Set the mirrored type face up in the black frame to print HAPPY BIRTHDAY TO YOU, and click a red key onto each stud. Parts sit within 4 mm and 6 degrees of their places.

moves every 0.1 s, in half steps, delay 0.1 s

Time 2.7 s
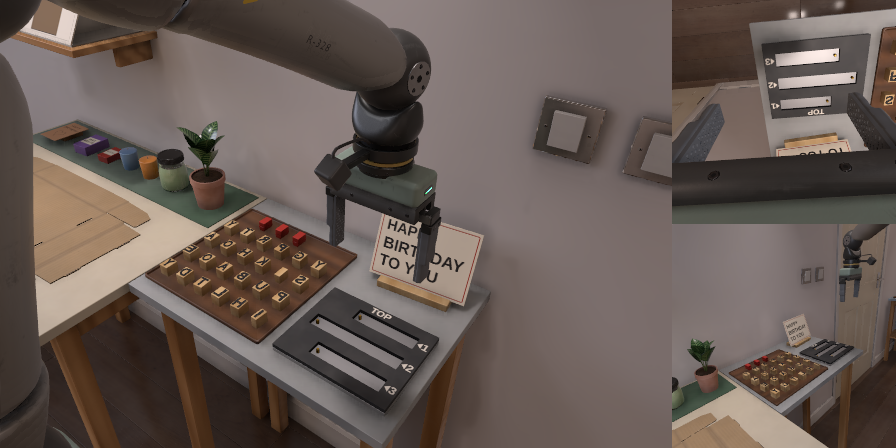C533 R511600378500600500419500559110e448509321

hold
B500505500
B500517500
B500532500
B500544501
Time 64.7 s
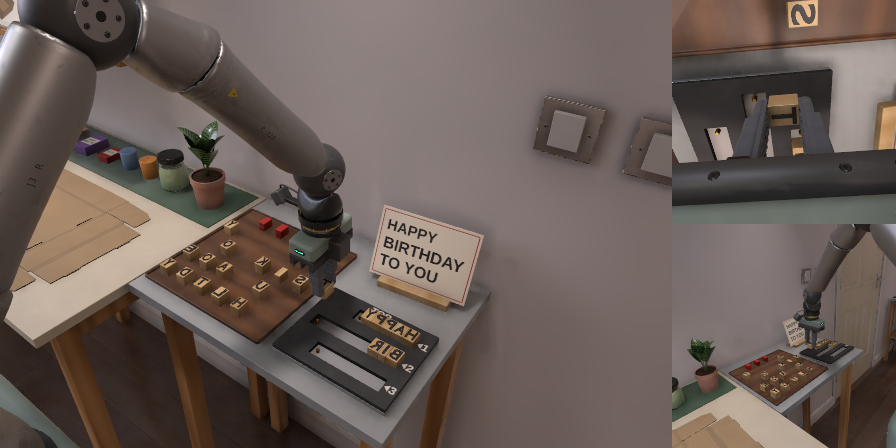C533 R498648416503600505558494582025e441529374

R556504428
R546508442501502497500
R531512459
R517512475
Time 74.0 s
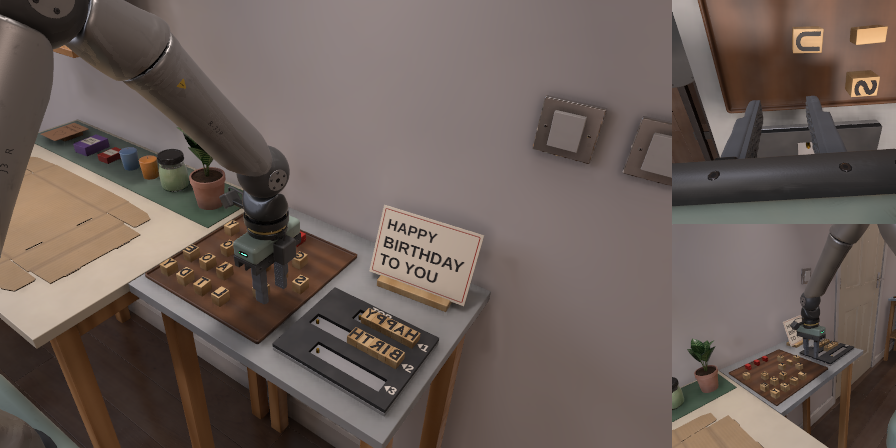C533 R467650422500600500557500582038e423524379

R404500547
R403500548
R403502548500498500500
R407504548
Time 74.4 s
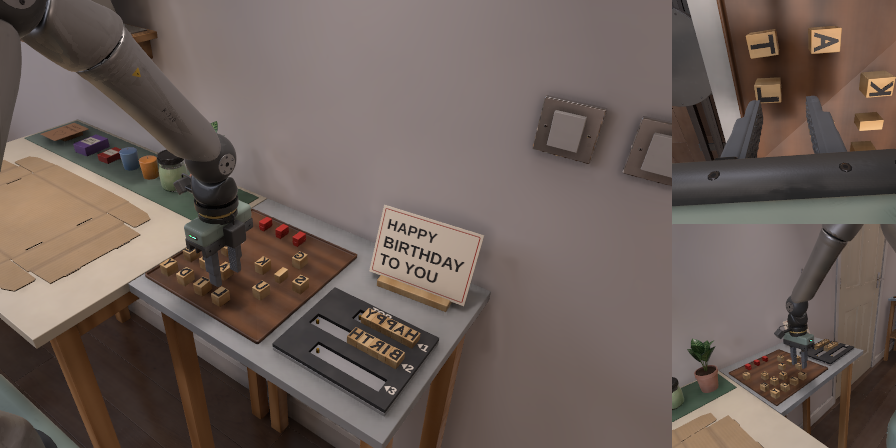C533 R445650433500600500557500582038e412524382

R423508540
R443512530
R466514517
R482514509
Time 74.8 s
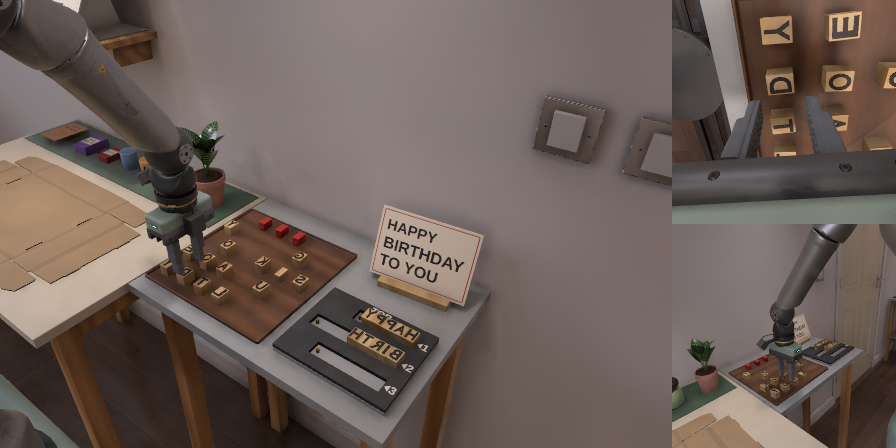C533 R430652441500600500556500583038e406526386

R493508504500498500500
hold
hold
R502512499
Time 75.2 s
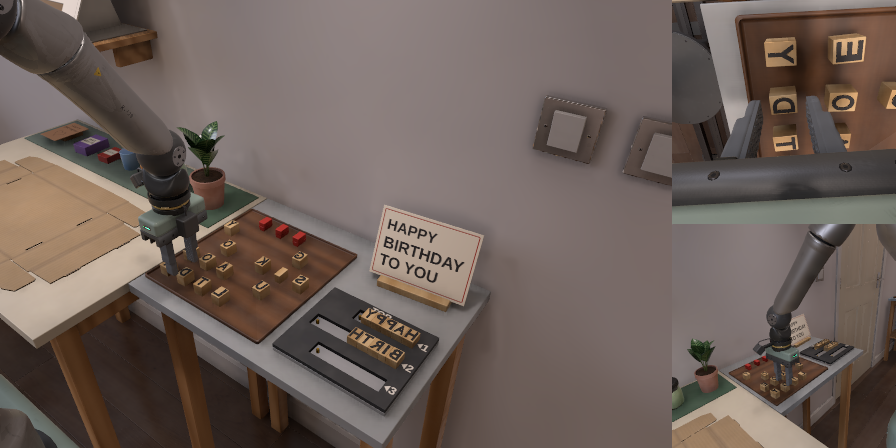C533 R428654441500600500555500583038e406527387

R502526499500498500500
R500528500
R499520498
R499510498
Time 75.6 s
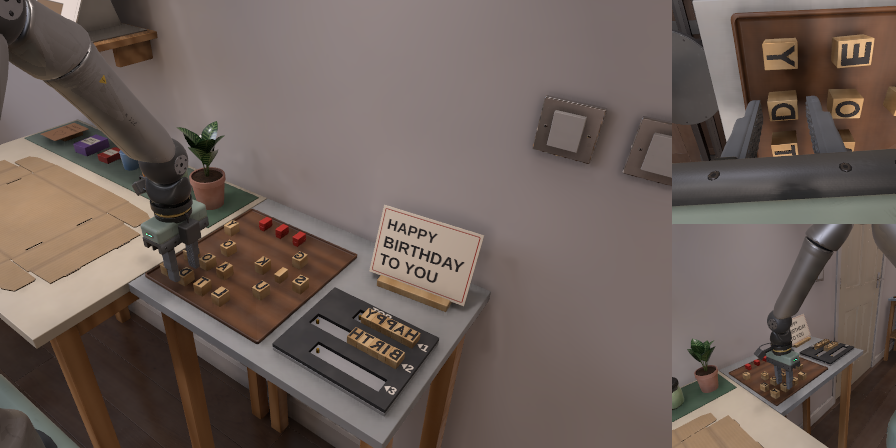C533 R428658441500600500555500584038e406529389

R500504500
hold
R500500500500500500462
hold
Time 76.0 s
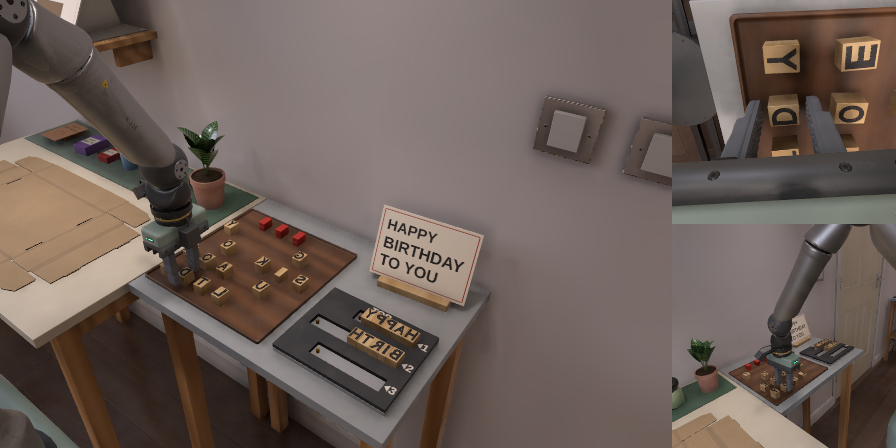C533 R428659441500600500555500584035e406529390

hold
hold
R500496500e509496496
R500478500e506488484
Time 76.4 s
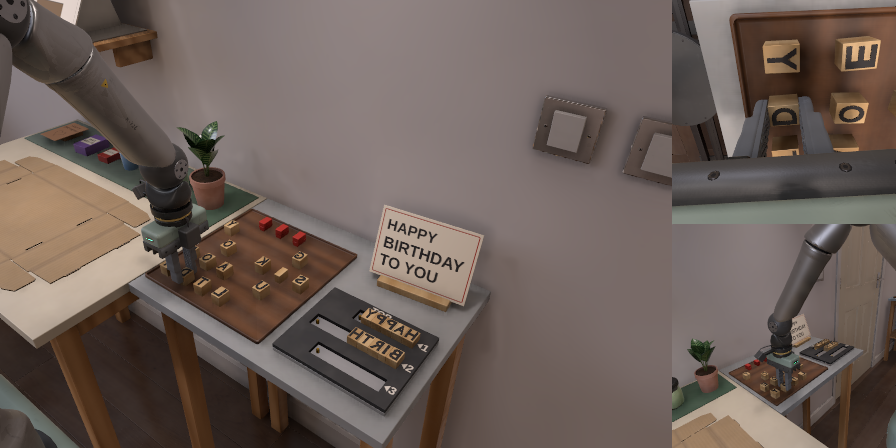C533 R428659441500600500555500584025e407529390

R506460498e500480474
R524454489e505474468
R549458476502502499500e516474466
R573472465
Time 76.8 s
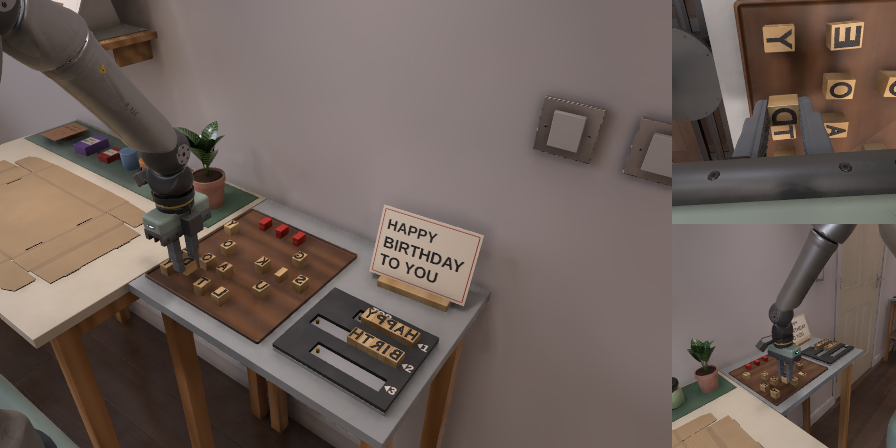C533 R434650439501600501555499583025e409524383

R585488459502502499500
R591498456502502499500
R591498456
R591498456503502498500
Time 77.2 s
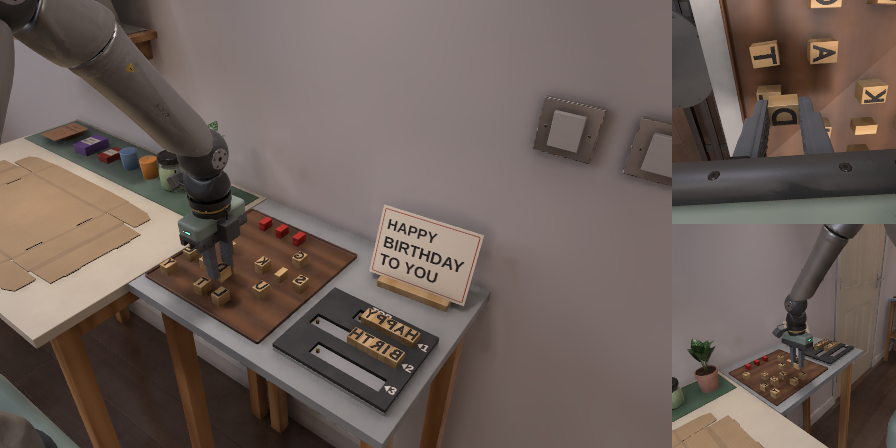C533 R453648429501600502556498583025e418522378

R591500456
R591500456
R591502456501502497500
R591500456502502496500
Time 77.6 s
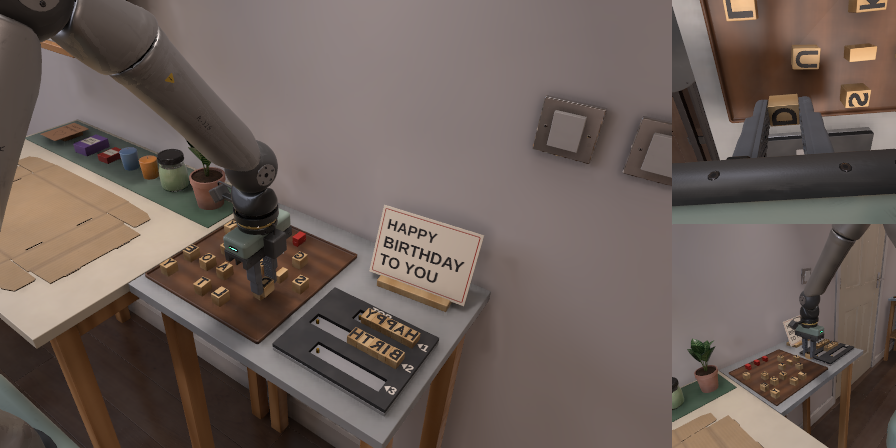C533 R474648419502600503557496582025e428523375

R591500456
R591502456502502499500
R587502458503502498500
R574506464
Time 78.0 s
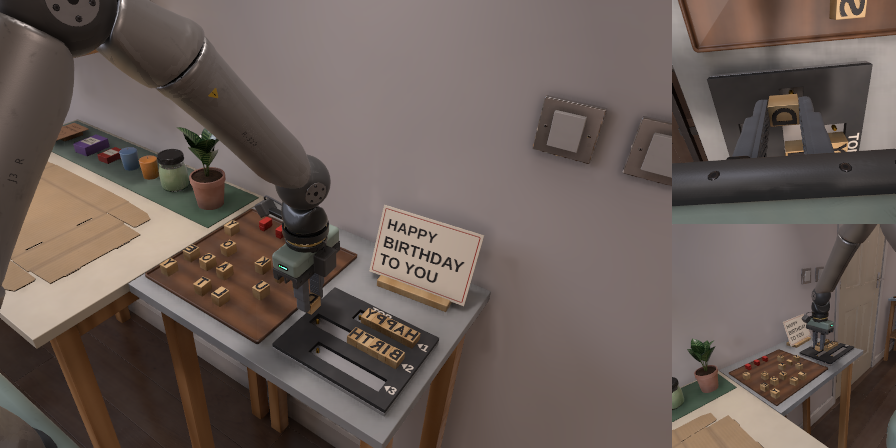C533 R494649409504600505558493581025e438525372

R556510473502502499500
R535512484
R518512491501500497500
R508508497
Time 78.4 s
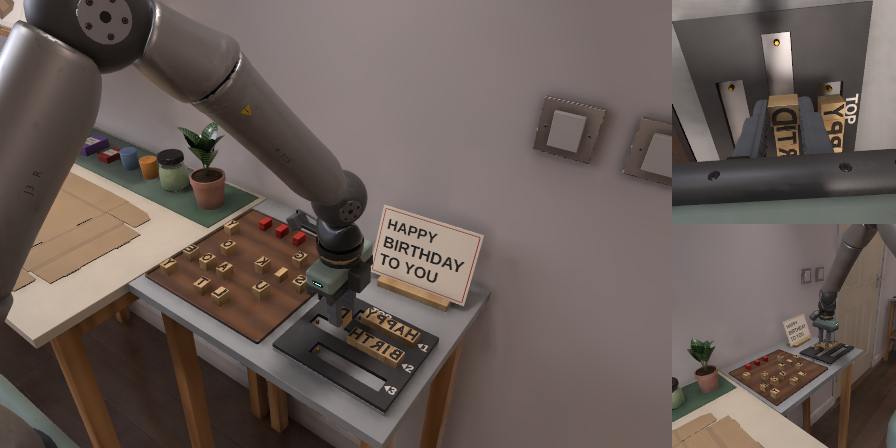C533 R502651405505600506559492581025e444528371

hold
hold
hold
R502514499
R501528497
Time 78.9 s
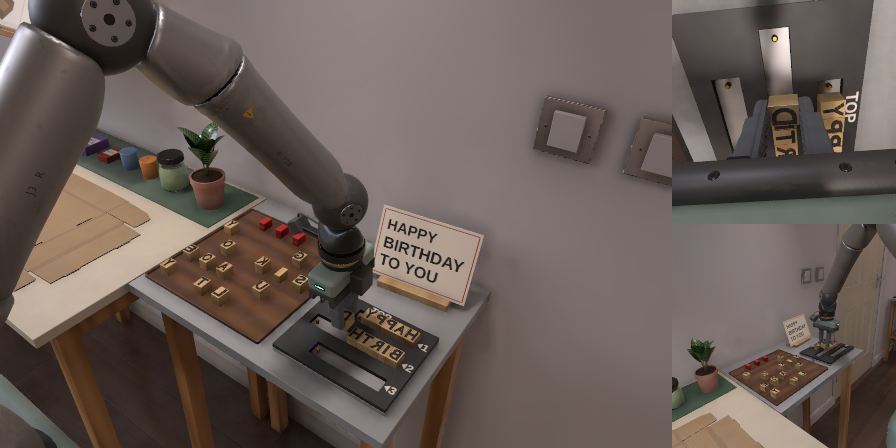C533 R503652405505600506558492581025e445529372

R501528497
R500520496499500503500
R501514497494500506500
R503512501488500508513
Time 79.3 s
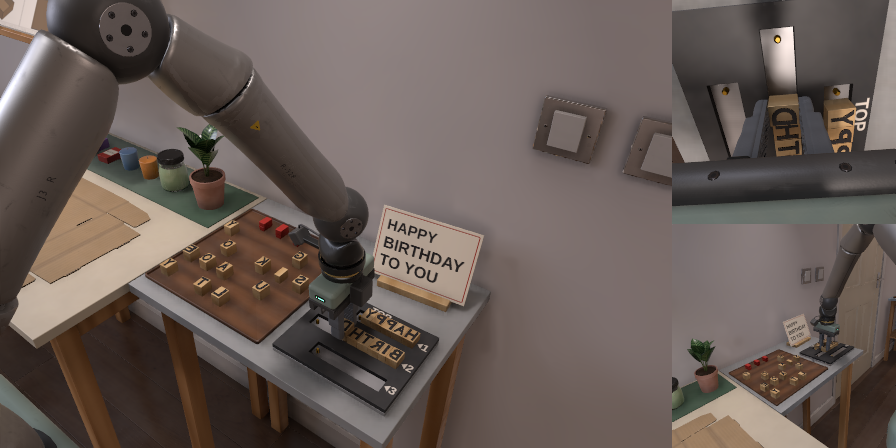C533 R503657404504600506558493581025e447531373

R501508502490500507500
hold
hold
R500498500
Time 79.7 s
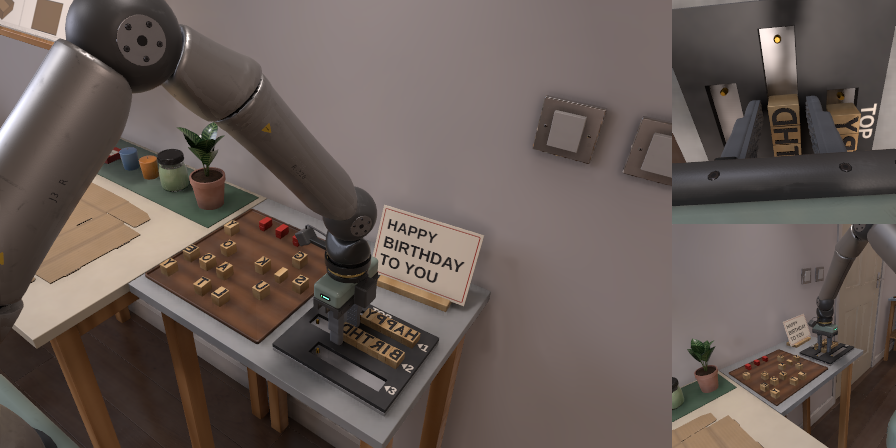C533 R503658404500600500559500581038e448534376

R500482500
R495468503
R474464519
R452470536
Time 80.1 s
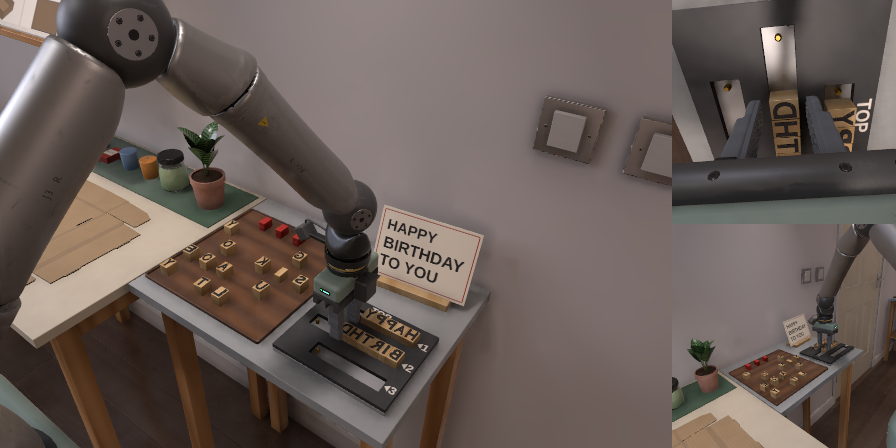C533 R502654405500600500559500581038e445530375

R433482548
R423492554
R421498558
R420500556
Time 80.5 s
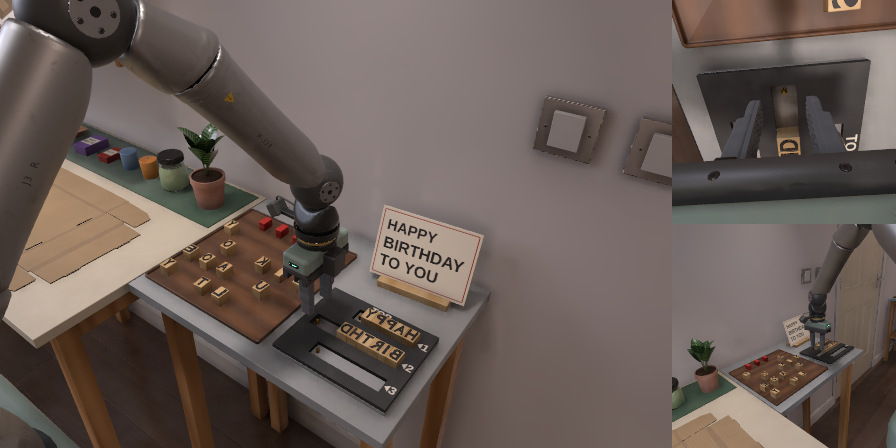C533 R487650416500600500559500581038e434527378

R422500555
R423500557
R421500558
R420500556
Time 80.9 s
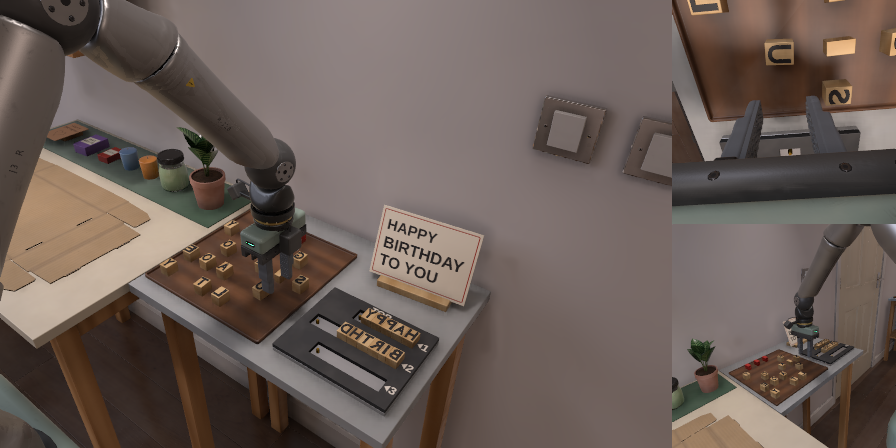C533 R470650429500600500559500581038e425527383

R422502555
R424504556
R433508548
R449512535
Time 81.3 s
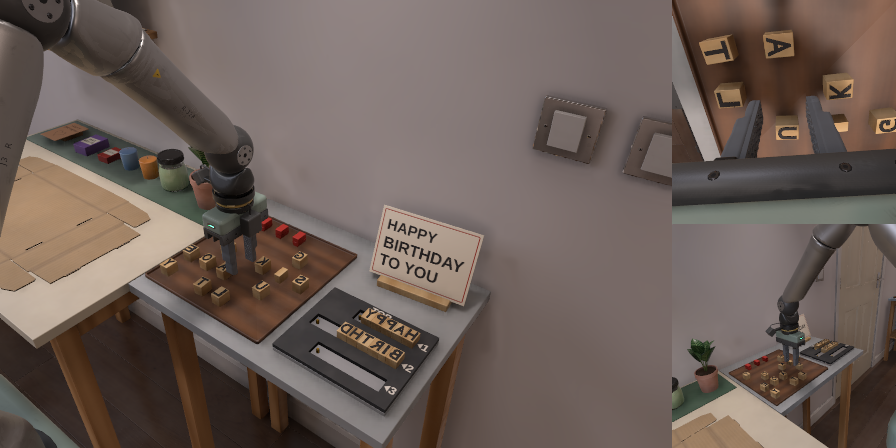C533 R452651441500600500559500581038e416529388

R469514522
R484514513
R493508504
hold
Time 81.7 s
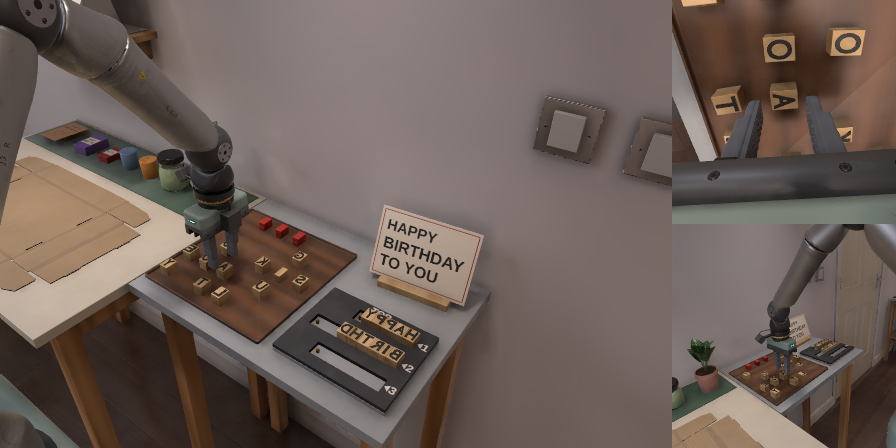C533 R446654446500600500559500581038e414531390

hold
hold
R501514502
R501526502
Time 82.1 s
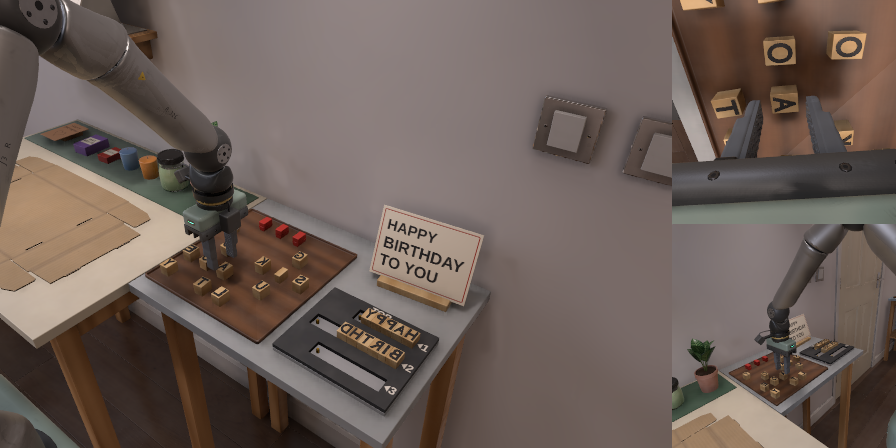C533 R446655446500600500559500581038e414531391

R500526500
R500518500
R500512500
hold
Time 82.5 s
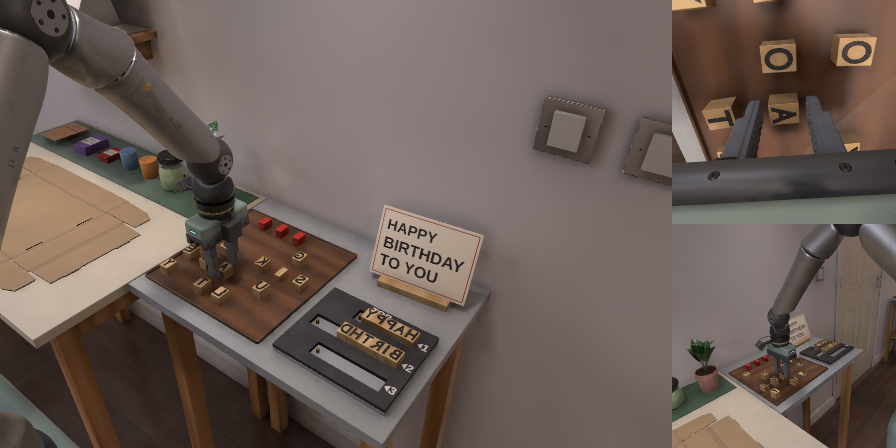C533 R446659446500600500559500581038e415534393

hold
R500498500500498500462
hold
R500500500500500500500
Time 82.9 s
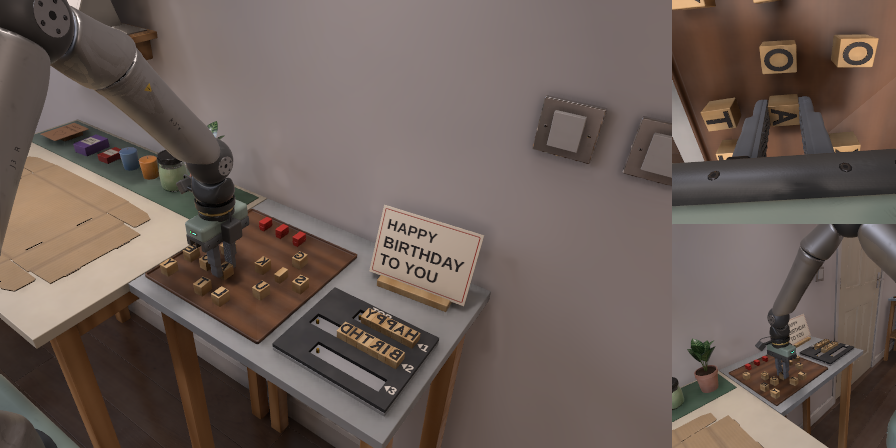C533 R446659446500600500558500581025e415533393

hold
R500498500
R500478500
R505460497
R522454483
R544458469502500499500
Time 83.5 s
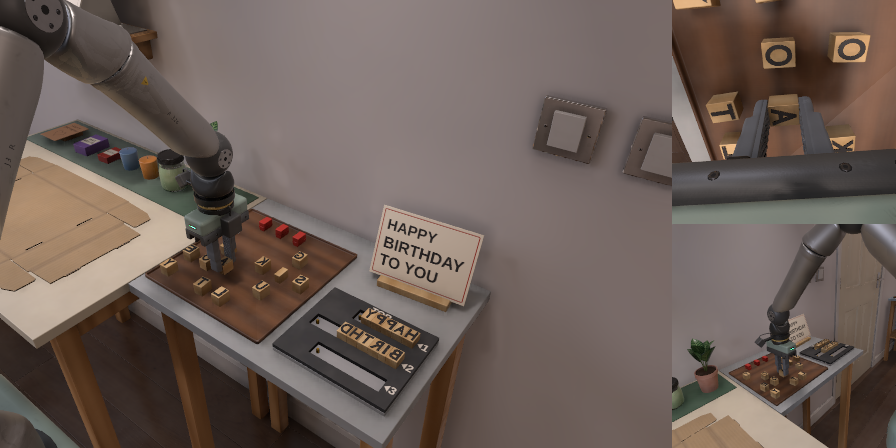C533 R447653445500600500558500581025e415530389

R560472457
R567486449502500499500
R572496449502500499500
R572500449503500498500
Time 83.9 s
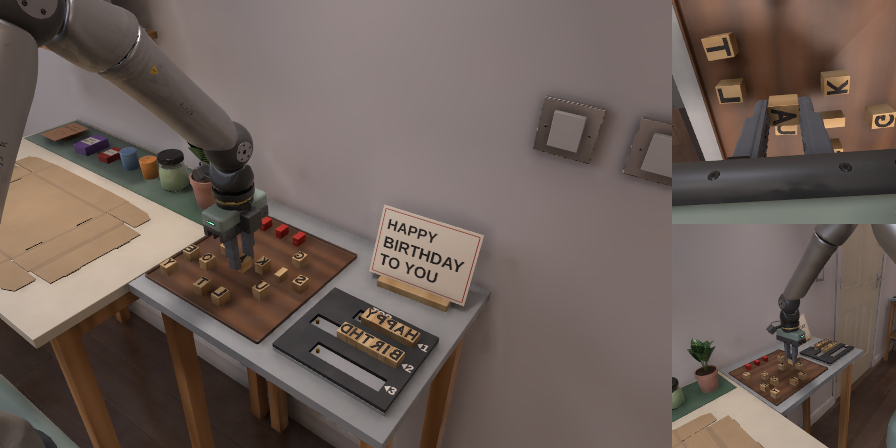C533 R461648435501600502558498581025e421526383

R572500449
R572500449501502497500
R572500449502502496500
R572500449e542498473
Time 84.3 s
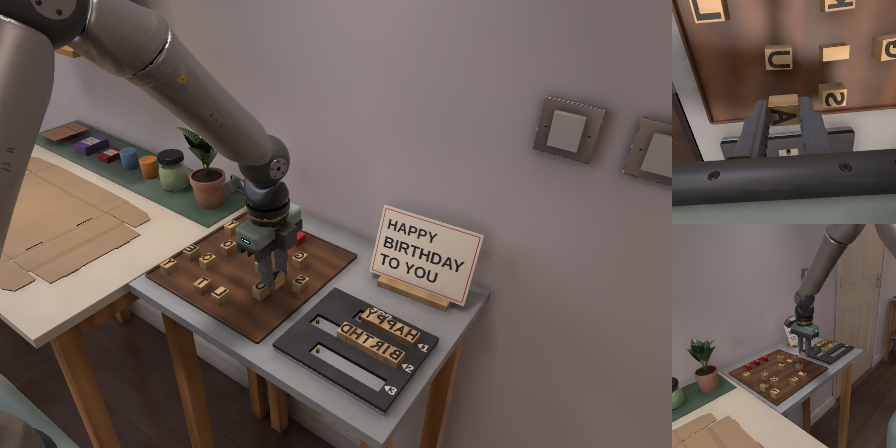C533 R477648424502600503559496581025e429525378

R572502449502500499500
R570504450502500499500
R562506455503500498500
R550510463
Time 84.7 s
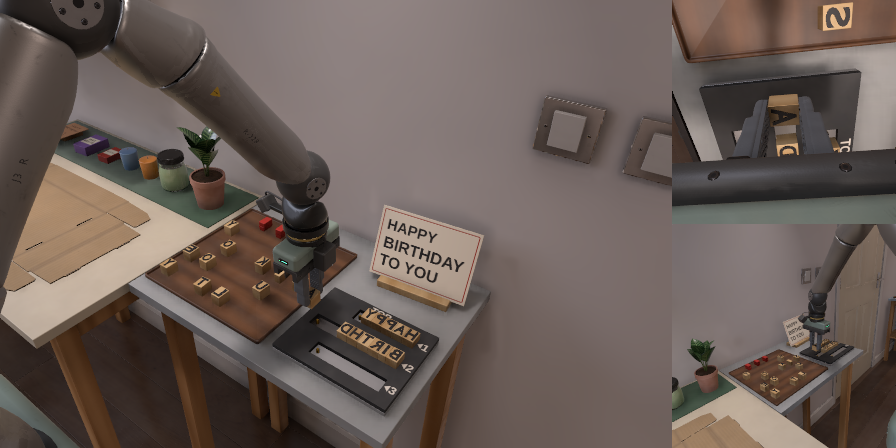C533 R492649413504600505559494581025e439526373

R533512477501500497500
R517510489
R507506496
hold
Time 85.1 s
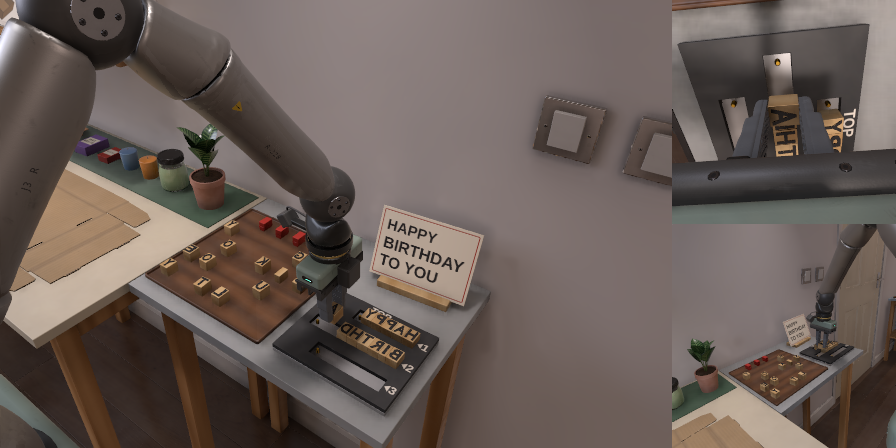C533 R499651408505600506558492581025e442527372

hold
hold
R499516498
R501530497
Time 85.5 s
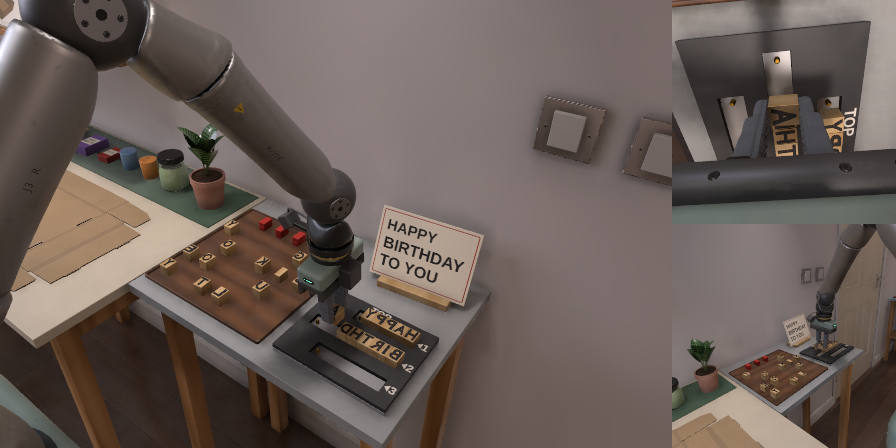C533 R499652408505600506558492581025e443528373

R502530496
R501520494
R501514497494500506500
R501510502488500510513
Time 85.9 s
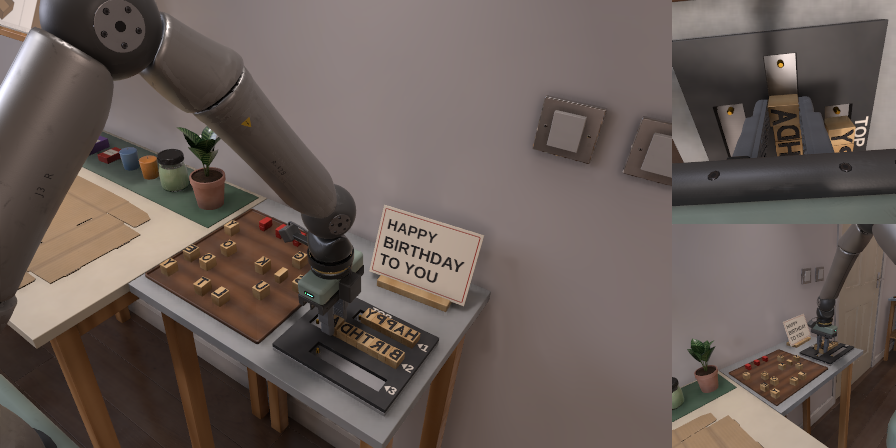C533 R499657407503600504559495581025e445531375

R501508502490500507500
hold
hold
R500496500
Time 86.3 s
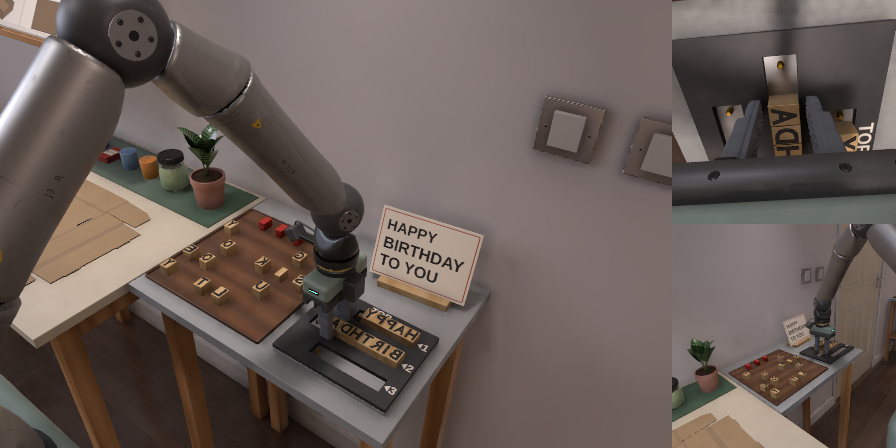C533 R499658407500600500559500581038e446533377

R500482500
R496468505
R481464526502500503500
R463470550503500505500
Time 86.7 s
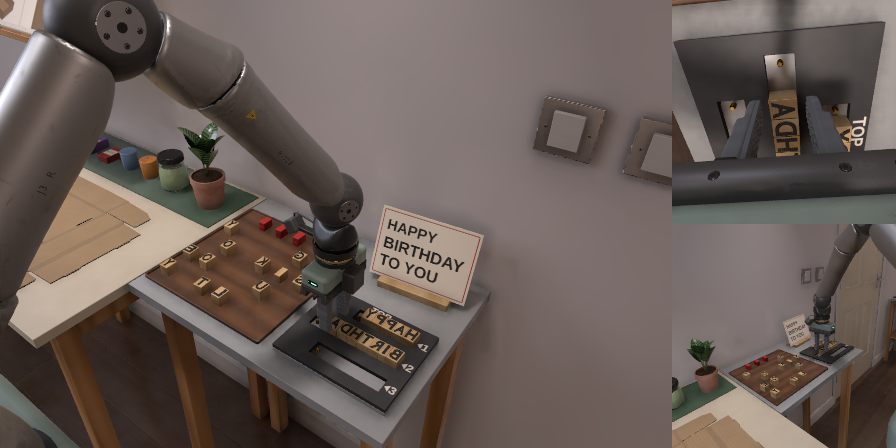C533 R497653410499600501559500581038e443530376

R450482566504500507500
R443492577504500507500
R442498580504500507500
R441500578504502507500
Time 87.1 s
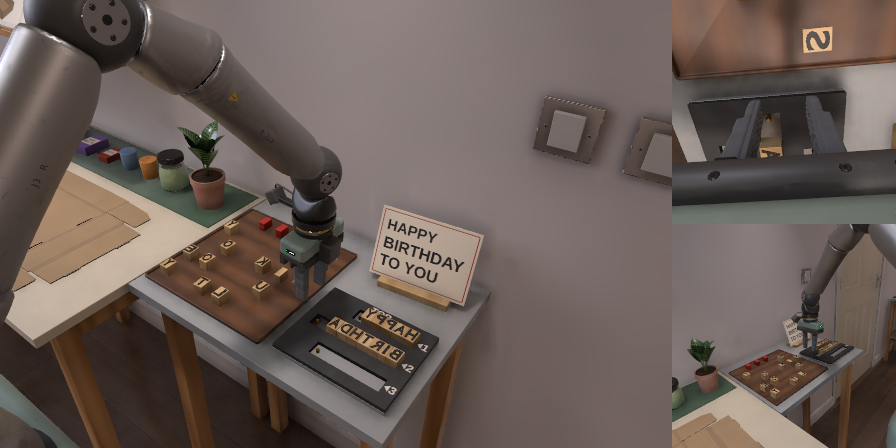C533 R485650426495600504559500581038e438531380

R441500578504502507500
R441500581505500504500
R439500580505500504500
R441500578504500507500
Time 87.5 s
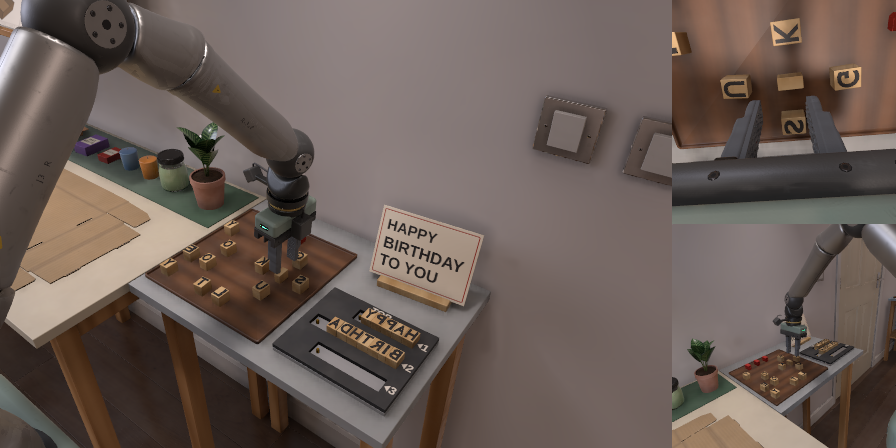C533 R472650444491599507559500580038e433533387

R441500578504500507500
R441500581506500506500
R441500578506500506500
R442500580504500507500
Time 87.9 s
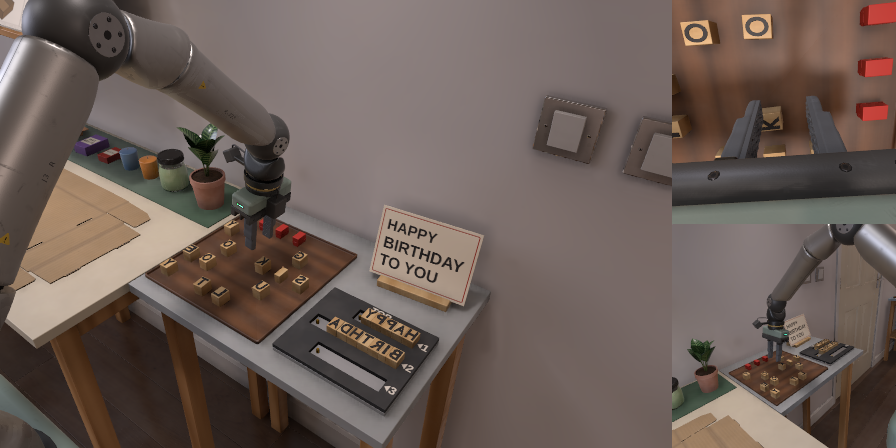C533 R459650461486598510559500580038e429538394

R439500580504500507500
R443504577506502506500
R452508566506502506500
R462512551503500505500
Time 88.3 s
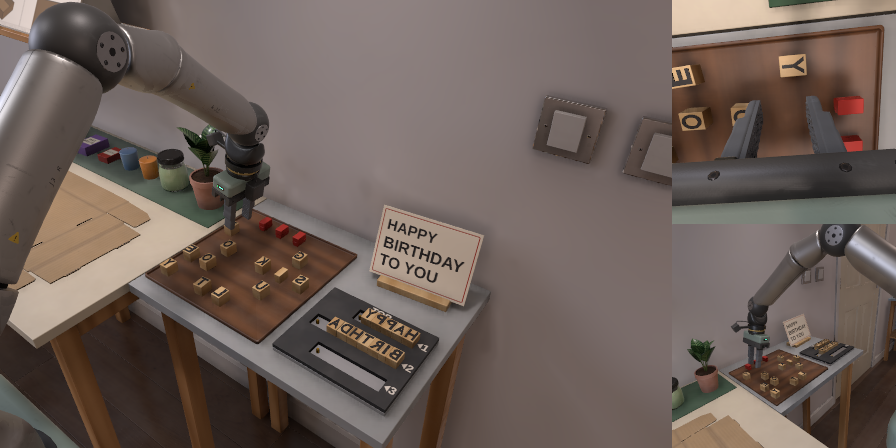C533 R447651478481597514560500580038e426545401

R476512532503500505500
R488512518
hold
R498502501
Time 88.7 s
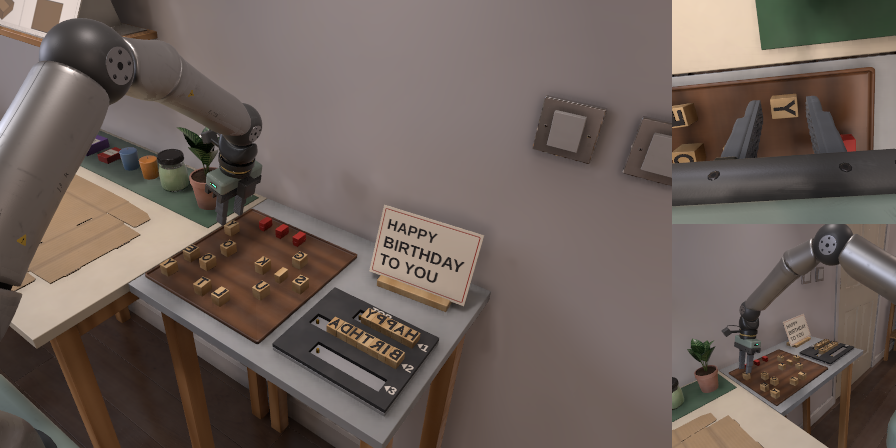C533 R443653483479597515560501580038e425548403

hold
hold
R500512500
R500524500500498500500
R500528500
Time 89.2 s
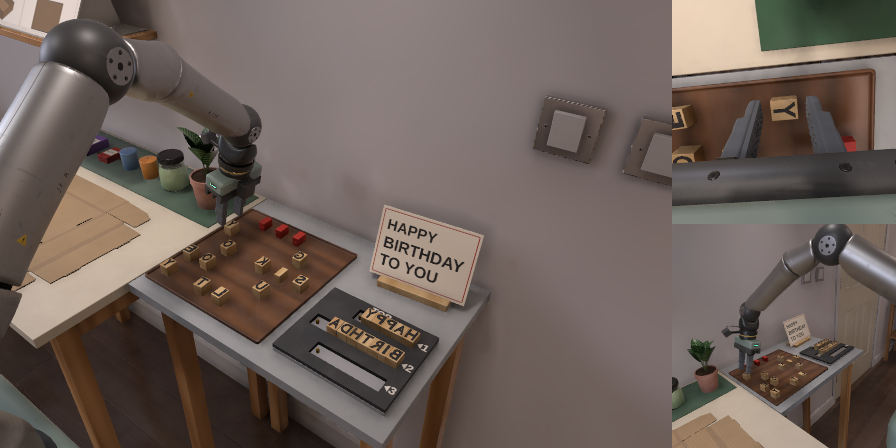C533 R443655483479597515560500580038e426550404

R502522499
hold
R500502500
R500500500502500499462
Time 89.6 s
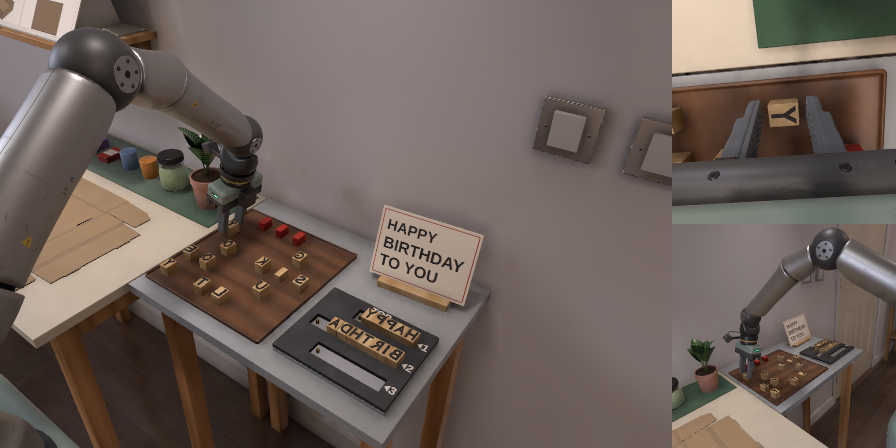C533 R443659483479597515559500580038e426551405

hold
R500500500500500500500
hold
R500496500
R500478500
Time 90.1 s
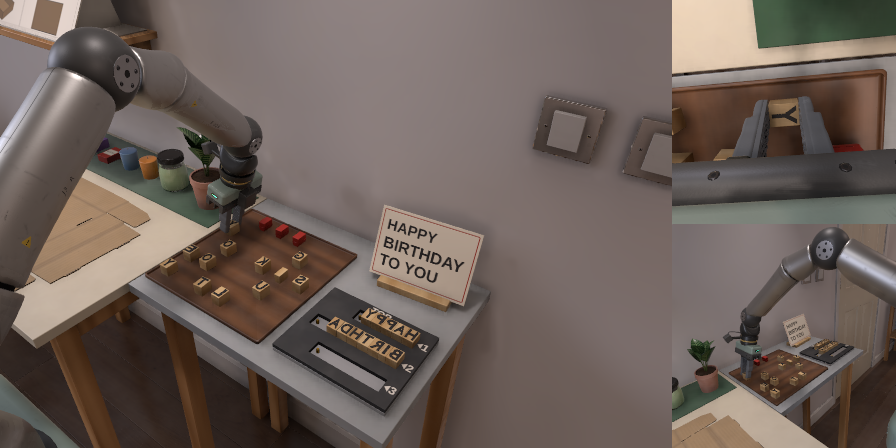C533 R443659483479597515559500581025e426551405

R502460496
R515454479
R531458456502500499500
R549472433
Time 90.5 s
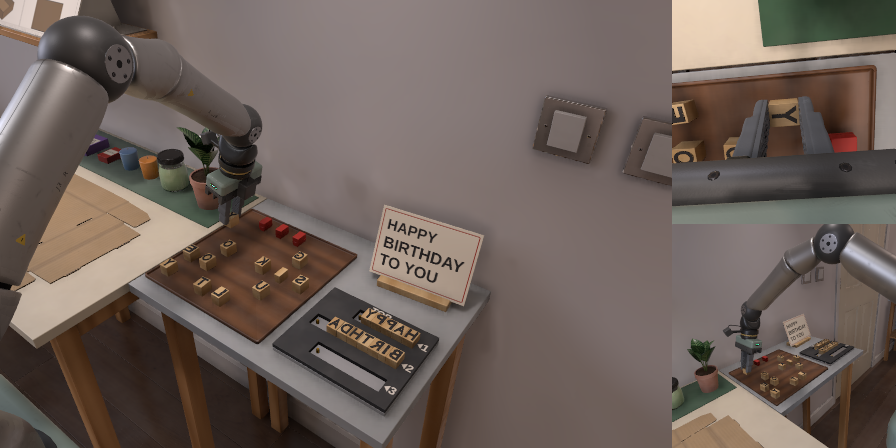C533 R445651479480597516559499581025e426543399

R558488417502500499500
R562498412
R562498412502500499500
R562500412
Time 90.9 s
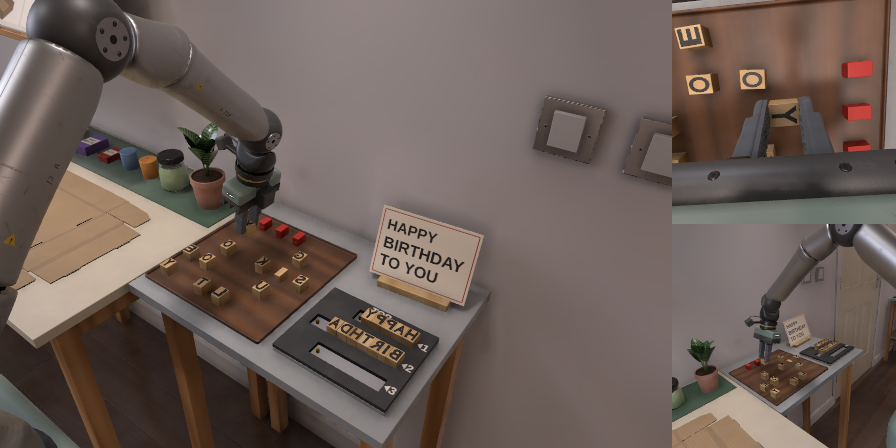C533 R458648461481597517559497580025e433535389

R562500412501500497500
R562500412
R562500412502498499500
R564500411
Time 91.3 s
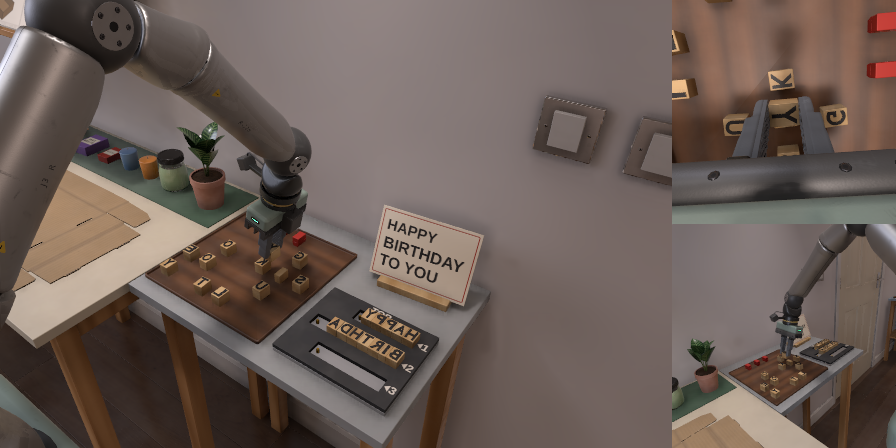C533 R472648442482597519559496580025e440530379

R562500412502500499500
R562502412
R562504415502500499500
R551506431503500498500
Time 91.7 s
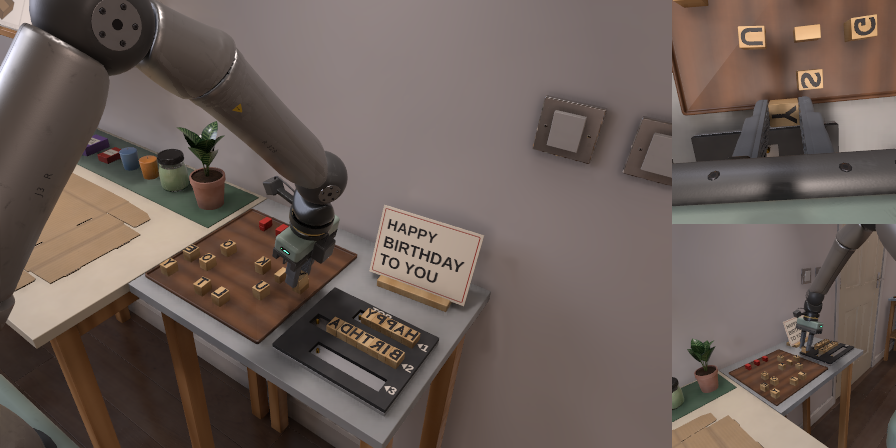C533 R486648422482596520559494581025e446528369

R537510447
R524512468
R512512482499500498500
hold
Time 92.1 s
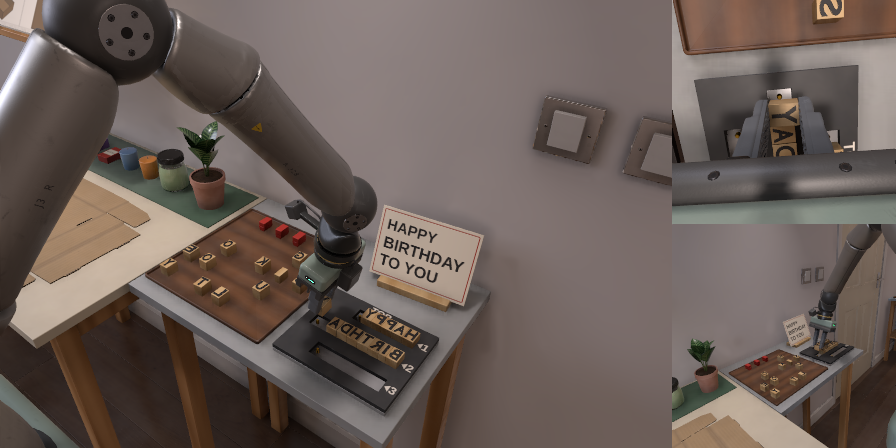C533 R494650412483596521559492581025e450529366

R502502499
hold
R500500500
R500502500
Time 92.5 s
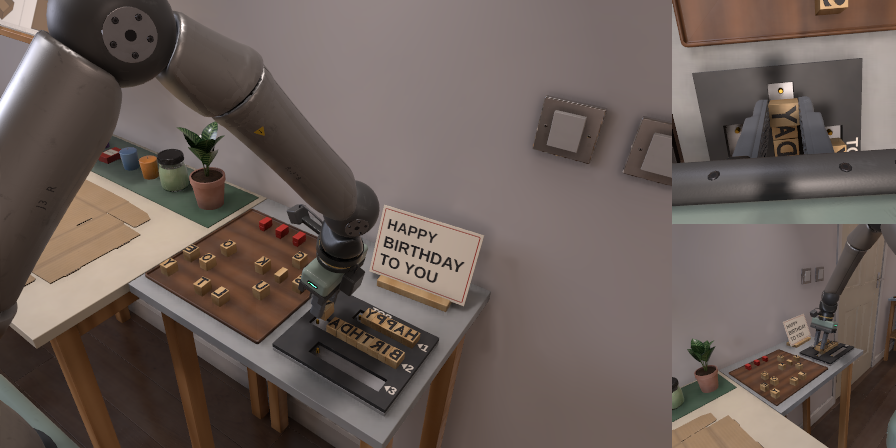C533 R494651411484596521559492581025e450529366

R502516499
R503528498
R502528496
R501518494
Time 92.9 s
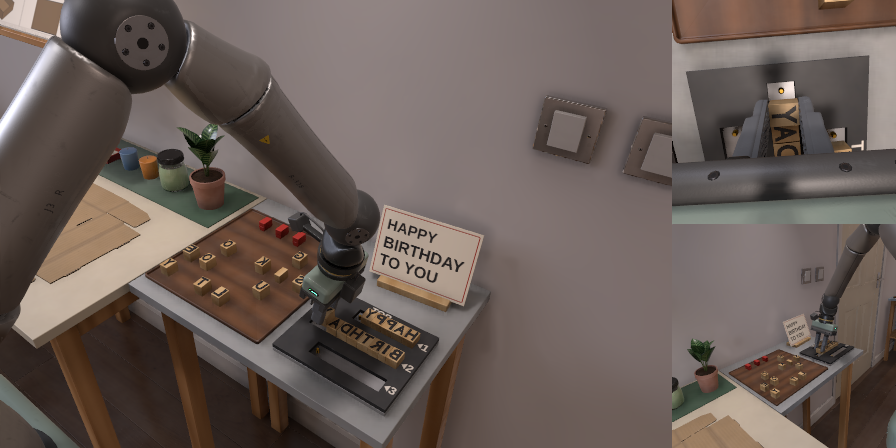C533 R494656411484596521559492581025e453531367

R501514497493500504500
R501512502488500510513
R501508502490500507500
hold
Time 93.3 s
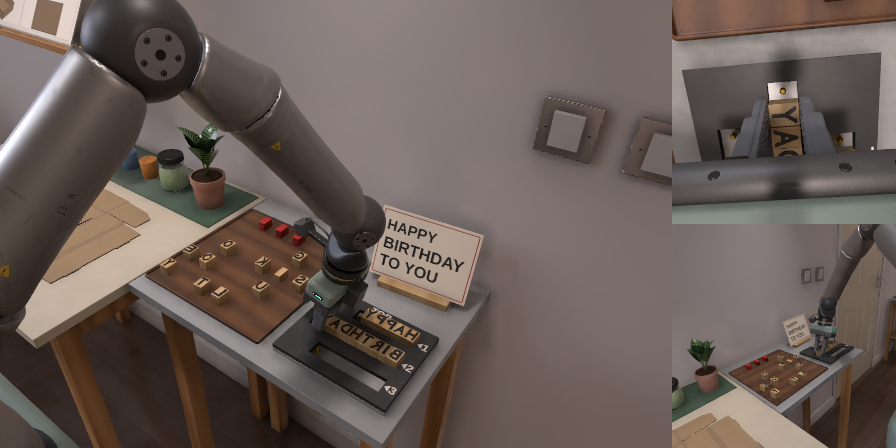C533 R495658411480597515559500581038e454534371

R500498500500500500500
R500498500
R500484500
R495468503
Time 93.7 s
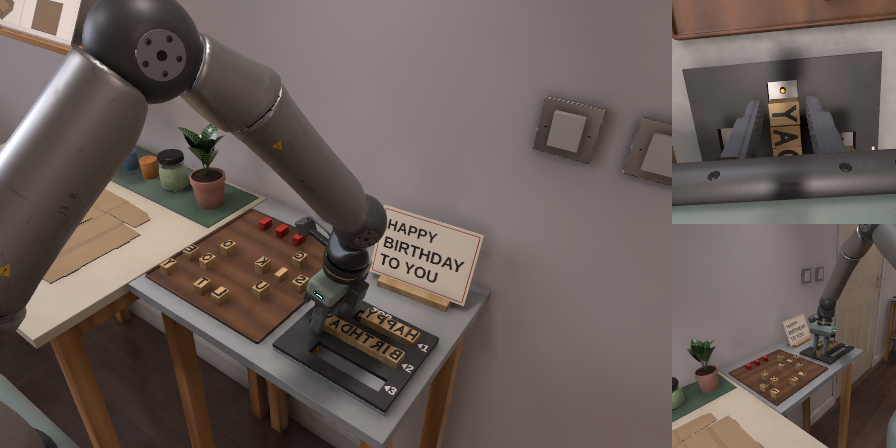C533 R495657411480597515559500581038e454534371

R472464511498500497500
R445470521494498494500
R424482533493496493500
R411492539493496490500
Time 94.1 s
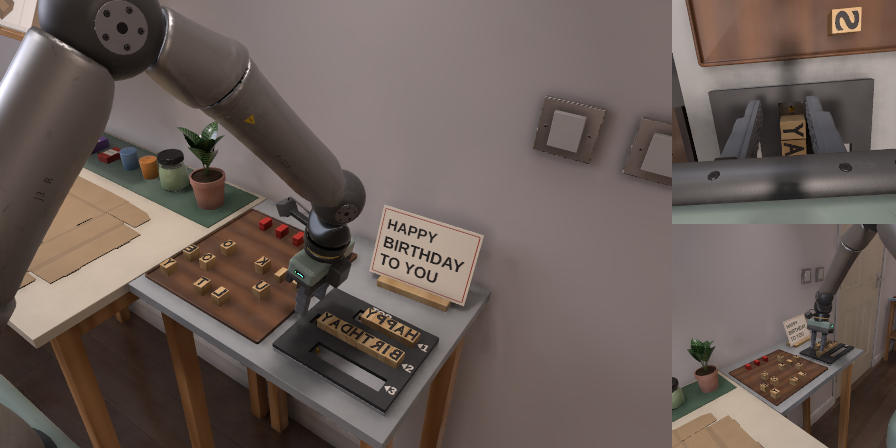C533 R484650415483598512558500582038e443527371

R405498540493496490500
R403500539495498492500
R405502540495498492500
R405500540495496492500
